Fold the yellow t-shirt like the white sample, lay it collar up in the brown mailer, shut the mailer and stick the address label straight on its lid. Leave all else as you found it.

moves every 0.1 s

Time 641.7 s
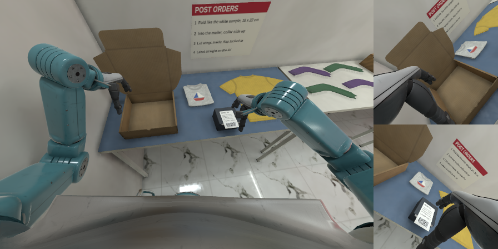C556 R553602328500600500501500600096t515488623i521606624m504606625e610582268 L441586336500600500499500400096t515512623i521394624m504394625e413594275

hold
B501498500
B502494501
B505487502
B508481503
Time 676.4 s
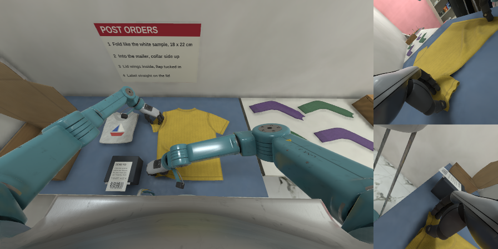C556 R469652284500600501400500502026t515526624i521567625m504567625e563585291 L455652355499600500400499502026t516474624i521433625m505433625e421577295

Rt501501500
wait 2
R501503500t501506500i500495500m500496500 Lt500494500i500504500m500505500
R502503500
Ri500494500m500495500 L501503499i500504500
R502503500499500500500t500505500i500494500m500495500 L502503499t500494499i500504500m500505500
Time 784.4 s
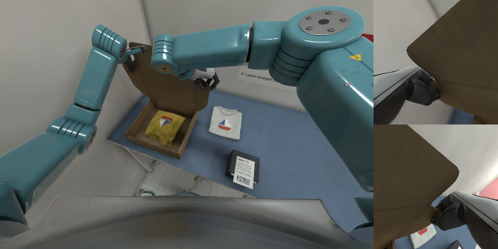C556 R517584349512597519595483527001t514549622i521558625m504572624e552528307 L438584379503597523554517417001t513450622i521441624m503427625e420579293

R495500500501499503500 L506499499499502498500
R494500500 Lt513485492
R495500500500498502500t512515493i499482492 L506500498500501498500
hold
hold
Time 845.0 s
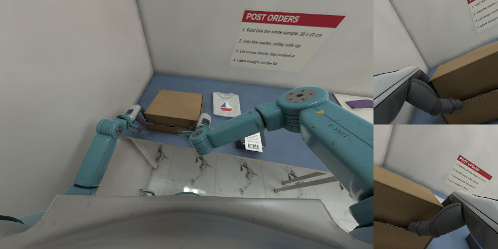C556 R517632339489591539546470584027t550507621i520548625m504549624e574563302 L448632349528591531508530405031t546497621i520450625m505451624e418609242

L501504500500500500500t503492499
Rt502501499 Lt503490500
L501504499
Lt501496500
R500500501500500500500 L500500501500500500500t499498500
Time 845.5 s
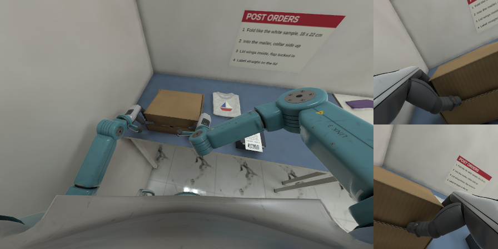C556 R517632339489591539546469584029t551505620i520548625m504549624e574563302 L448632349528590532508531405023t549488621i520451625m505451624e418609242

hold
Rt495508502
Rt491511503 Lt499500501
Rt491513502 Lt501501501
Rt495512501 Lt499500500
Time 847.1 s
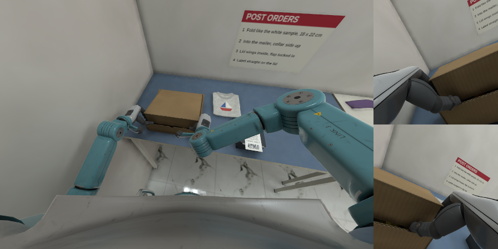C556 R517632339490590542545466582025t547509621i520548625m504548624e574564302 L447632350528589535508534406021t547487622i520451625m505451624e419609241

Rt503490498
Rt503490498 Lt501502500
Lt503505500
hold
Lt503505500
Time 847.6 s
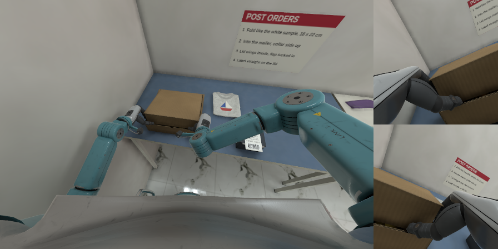C556 R517632339490590543546466582028t550505620i520548625m504548624e574564302 L447632350528589536509535407024t549490621i520451625m505451624e419609240

Lt503506499
R499505499 Lt500502500
R499504499 Lt497497500
R499503500 Lt496494501m500499501
R499503500t502516500 Lt497494500
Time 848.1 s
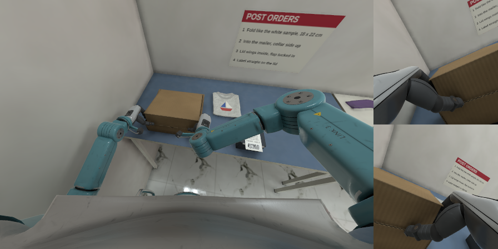C556 R517632339490590542545466583035t550499619i520549625m504549624e574564302 L448632350528589536508535407026t549492621i520451625m505451624e419609240

Rt502514501 Lt496493500
R500500501500500500500t502512500 L500501501500500500500t497493500
Rt502510499i500498499m500499500 Lt498497500
Rt502509499 L500501501t501500500
R500501501 Lt501501500
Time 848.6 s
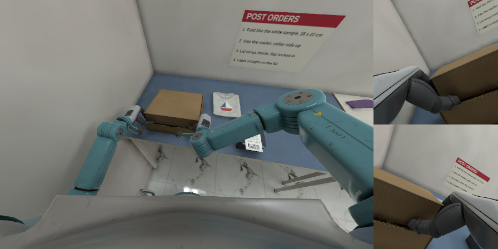C556 R517632338490590542545466583022t553512619i520548625m504549625e574564302 L447632350528589536509535407020t546486621i520452624m505450624e419609240

Rt502504499i500500501
Rt503501500 Lm500501500
Rt501500500 Lt500501500
L501503500
R501500500t499500500m500501500 L501504500
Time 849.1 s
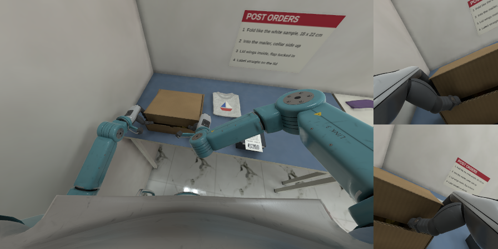C556 R517632338490590542545466583022t554512619i520548625m504549624e574564302 L447632350528589536509535407021t547487621i520452624m505451624e419609240

R502500499t499499500i500504501m500502500 Lm500499500
R503499497t499498500i500503500m500503500 L501505499
R504498495t499498500i500506501m500504500 Lt501502500
R504498494t489495503i500513500m500512501 Lt503504500
R504498494t475491505i501529498m500522501 Lt503503500m500500501
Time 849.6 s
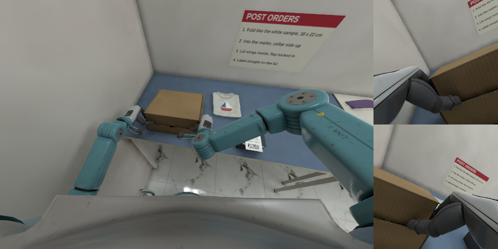C556 R519631336490590542545466583030t552508620i520552626m504554625e576564302 L447632350529589536509535407022t548488621i520452624m505450624e419609240

R504496495499500500500t476487504i500538495m500526501 Lt503503500
R503491497496498500500t482485502i500530499m500526500 Lt503503500
R502484500494496500500t484490500i500516501m500519500 Lt503503499
R501477501493495500500t487497500e513475504
R501472501492495500500t491503500e513472504 Lt495495500
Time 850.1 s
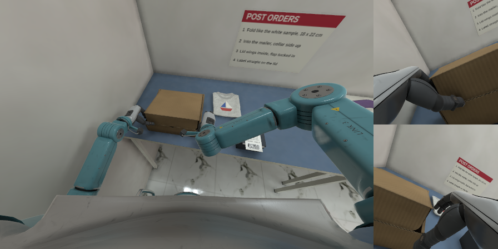C556 R520625335488593535541473587083t520491624i521590625m504588625e581557302 L447632350528589536508535407027t552493621i520452624m505451624e419609240

R501471500492495499500t496505500e514472503
R501473500492495499500t498505500
R501479501492495500500t499504500 Lt495495501
R499486501493495500500t499504500 Lt498494501
R496493501495495499500t500504500 Lt502494501
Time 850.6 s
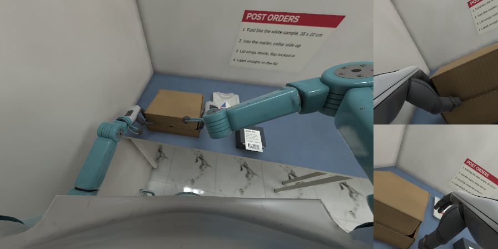C556 R520613334486597521533485593076t515499625i521590625m504589625e587546303 L447632350528589536508535407023t546489622i520452624m505450624e419609240

R491498501496495497500t500505500 Lt503494501
R485501503497495497500t500504500
R480502505497495497500e481497506 Lt502500500
R475503505497495497500e476498507
R472505506497495497500e472500507
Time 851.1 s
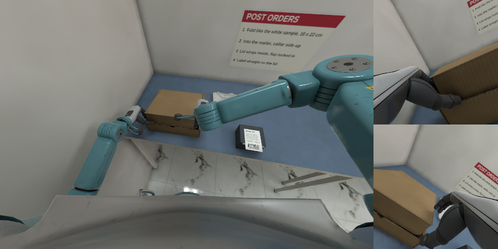C556 R512613335490599514523489597071t515504625i521590625m504589625e580544305 L447633350528589536508535407022t549488622i520451625m505450625e419609240

R468507507497495497500e469503506 Lt497503499
R471506507498496497500 Lt496504498
R483504503 Lt498501498
R495502501500499500500 Lt502498497
Lt502499498
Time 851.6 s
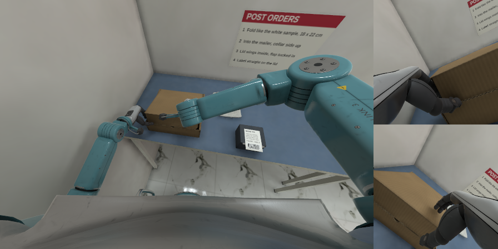C556 R501615337493599510518491598071t515504625i521590625m504589625e569546307 L448633350528589536508535407024t547490620i520452625m505450624e419609240

Lt503497500
Lt503493501
Lt503490501
R500503499 Lt503490501
R500506498
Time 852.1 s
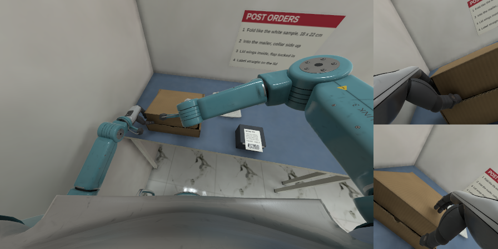C556 R501616337493599510517491598071t515504625i521590625m504589625e569546307 L448633350528589536508535407019t551485621i520452625m505450625e419609240

R499508498 Lt502497501
R499508498500499500500
R500507498
R500507498
R500508498
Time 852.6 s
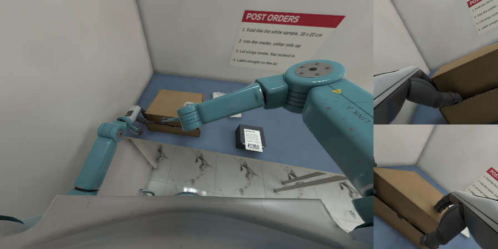C556 R501619336493599511517491598071t515504625i521590625m504590625e569548307 L447633350528589536508535407018t552484622i520452625m505450625e419609240

R500508498
R500508499
R500508499
Rm500499500
Lt495505500
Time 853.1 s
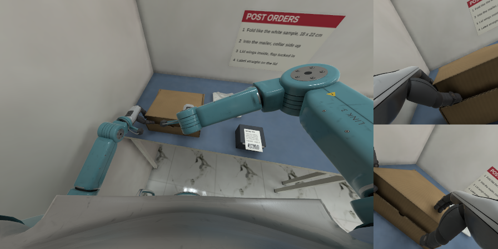C556 R500621336493599511517490598071t515504625i521590625m504590625e568550307 L448633350528589536508535407018t552484622i520452624m505450625e419609240

Lt491505500
Lt489503500
Rm500498501 Lt490502499
R501503499 L500503501t498500499
L500501501t505498499
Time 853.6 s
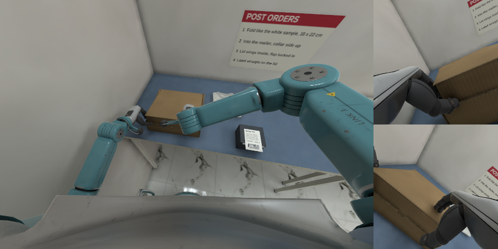C556 R500622336493599511517490598071t515504625i521590625m504590625e568550307 L447633350528589536508535407023t543489621i520452624m505450624e419609240

L499499500t508498500i500499500m500499500
R501504499498501500500 L498498499t507499500i500498500m500498500
R501504499 L496496498t502501500i500497500m500497500
R500504499 L494496497t501502500i500497500m500497500
R500504499 L492497496t489504502i500490500m500490500
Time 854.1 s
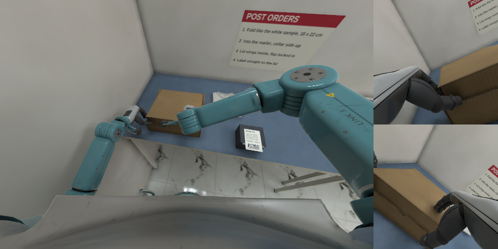C556 R501623335493599510517492598071t515504625i521590625m504590626e568551306 L446632349528589536508535407026t550490621i520449624m505448624e417609239

R500504499499500500500 L492497496t484507503i500482501m500480501
R500505499 L493496497t478510503i500477501m500476501
R500506499e498500500 L496496499499501501500t484513502i501472501m500476501
R500507499 L498495500499502502500t483511500i501477500m500481500
R500507499 L498492501499502503500t487505500m500487500
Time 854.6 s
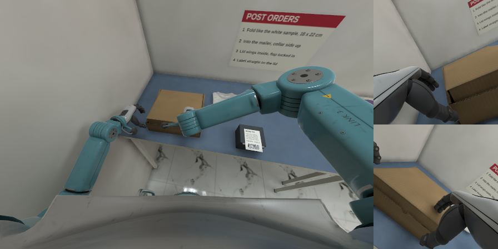C556 R501625335493599509517492598071t515504625i521590625m504589626e567551306 L443630347528590535507534406072t525504625i521417626m505417626e414608239

R500508498 L498491501498502503500t491499500
R500508498 L499490502498503502500t495497500
R499508499 L499489502499503502500t498496500
R499507499m500499499 L499488502499502503500t499495500
R500506499 L500486502499502503500t499495500
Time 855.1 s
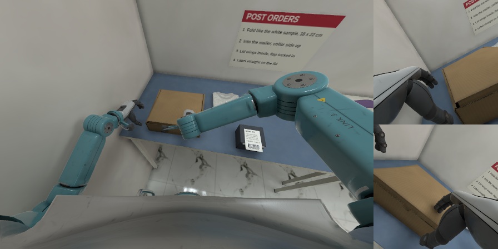C556 R501629334493599509517492598071t515504625i521590625m504589625e567554306 L442624348525592531501532405075t516501625i521411625m505410626e411606243

R500506499 L500485503498502503500t500495500
R500507499 L500484504498503502500
R500506500 L501484504499503502500t500498500
R500506500 L501485503499502502500
Rm500498501 L501490502499501502500
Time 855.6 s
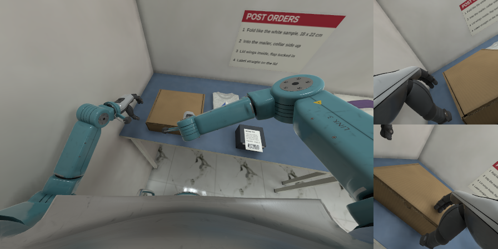C556 R501632334493599509517492598071t515504625i521590625m504589625e566556305 L442616350522594528496529405071t515496625i521411625m505410626e408604249

hold
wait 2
R500501500
R500502500
hold
R500503500m500499500
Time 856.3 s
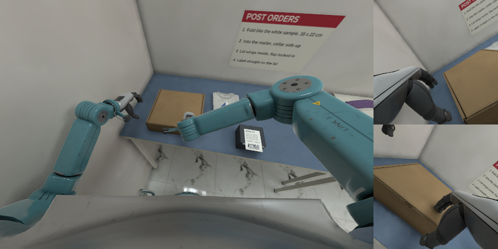C556 R501633334493599509517492598071t515504625i521590625m504589625e566556305 L442615350521594527495529404070t515496625i521411625m505410626e408603250

hold
R500503500
R500503499
R500503499
R500503500
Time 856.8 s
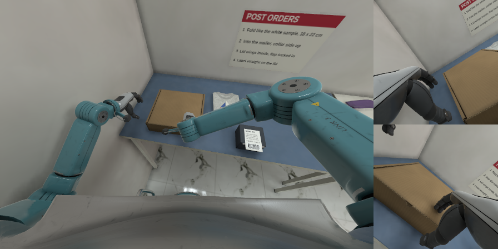C556 R501633334493599509517492598071t515504625i521590625m504589625e566557305 L442615350521594527495529404070t515496625i521411625m505410626e408603250

R500503500
R500503500
R500503500m500500501
R500504499
R500504499
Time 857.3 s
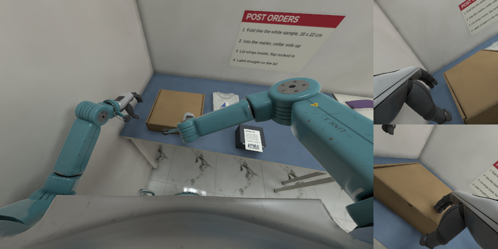C556 R501634334493599510517491598071t515504625i521590625m504589625e566558305 L442615350521594527495529404070t515496625i521411625m505410626e408603250

R500500500500500500500
R500500500499500500500
hold
Rm500501500
hold
hold
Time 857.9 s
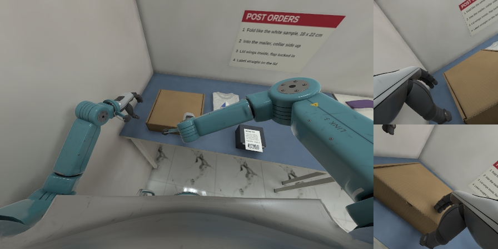C556 R500634334494599509517492598071t515504625i521590625m504589626e566557305 L442615350521594527495529404070t515496625i521411625m505410626e408603250

R501491499499500501500t500502500i500496500m500497500
R501481498t500508500i500490500m500492500
R502478498t500511500i500487501m500488500
R504481497501500500500t500511500i500487501m500488500
R508487496504500498500t500510500i500493500m500489500
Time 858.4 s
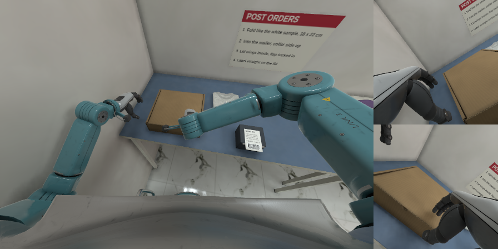C556 R502625333493599510517491598046t516515625i521575626m504577626e569554306 L442615350521594527495529404070t515496625i521411625m505410626e408603250

R512490495507500497500t500509500i500494500m500494500e504493501
R519493491509501497500t500501499i500496499m500499499e507494500
R527494489510501496500t500508498i500491498m500496498e513496499
R534495487510501496500t499502500i500499500m500499500e518499497
R538495485509501496500t500507500i500496500m500497500e522498496
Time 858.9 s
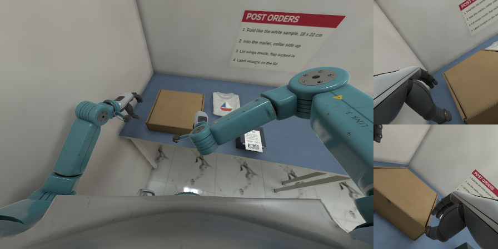C556 R515622328499596527518474595032t515523624i521568625m504571625e575551305 L442615350521594527495529404070t515496625i521411625m505410626e408603250

R541496484509501496500t500498501i500504501m500501501e523498495
R542497484509501496500t500499500e524499494
R543498484509501496500
R542498484509501496500e531512486
R539500484510501496500e534520481
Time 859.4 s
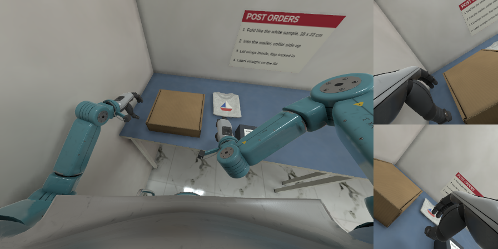C556 R538620320506590542517457589034t515523624i521571625m504571625e589552301 L442615350521594527495529404070t515496625i521411625m505410626e408603250

R536501485510501496500e533522478
R533502486510501497500e531521476
R531503487511501497500e529521474
R529505486512500498500e526521472
R528508485512500498500e525521470
